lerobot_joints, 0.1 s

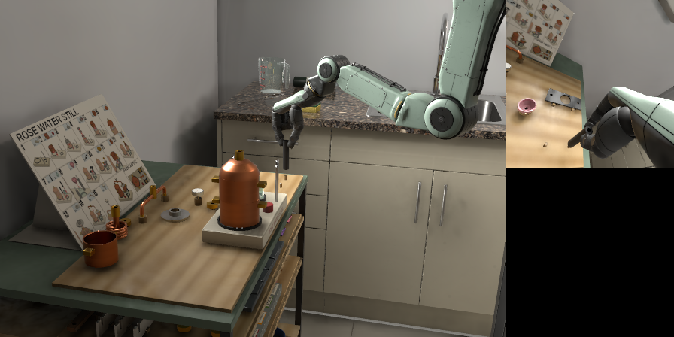R joints 28 0 108 2 -67 -3, 540 -219 990, 5 -3 -100, 90 -43 6, 3, tips 19 40 148, 21 69 150, 8 53 76, -13 50 69. Torso joints 838. Base. Camera 222 1445 1504, 23 -91 -33, -97 -24 1
{"j1.pos": 28.3, "j2.pos": -0.1, "j3.pos": 107.6, "j4.pos": 1.7, "j5.pos": -67.1, "j6.pos": -2.8, "grip.pos": 2, "thumb_x.pos": 19.3, "thumb_y.pos": 39.6, "thumb_z.pos": 148.0, "index_x.pos": 21.5, "index_y.pos": 69.3, "index_z.pos": 150.2, "middle_x.pos": 8.5, "middle_y.pos": 53.3, "middle_z.pos": 76.4, "ring_x.pos": -13.4, "ring_y.pos": 50.0, "ring_z.pos": 68.8, "t1.pos": 837.6, "forward.pos": 0.0, "left.pos": 0.0, "turn_left.pos": 0.0}

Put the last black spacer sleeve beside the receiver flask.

{"j1.pos": 24.1, "j2.pos": -1.2, "j3.pos": 114.3, "j4.pos": -1.0, "j5.pos": -73.0, "j6.pos": 1.2, "grip.pos": 0, "thumb_x.pos": 21.4, "thumb_y.pos": 57.1, "thumb_z.pos": 141.9, "index_x.pos": 24.4, "index_y.pos": 51.2, "index_z.pos": 143.6, "middle_x.pos": 8.4, "middle_y.pos": 53.5, "middle_z.pos": 76.0, "ring_x.pos": -13.5, "ring_y.pos": 52.0, "ring_z.pos": 67.8, "t1.pos": 837.6, "forward.pos": -0.1, "left.pos": 0.0, "turn_left.pos": 0.0}
